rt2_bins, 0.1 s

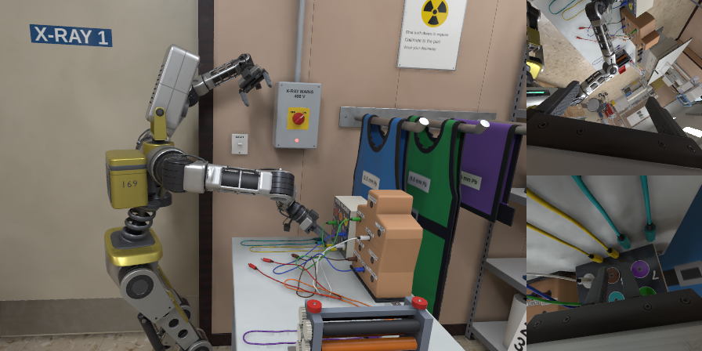R 615 -233 864, 65 -45 -61, 58 82 0, 22. L 438 46 1391, -10 -78 -62, 51 -58 64, 110. Base. Camera -197 -1172 1385, 47 85 -23, 88 -48 4

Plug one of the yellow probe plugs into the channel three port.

0 129 127 122 128 128 128 204 128 128 128 128 128 128 0 128 128 128
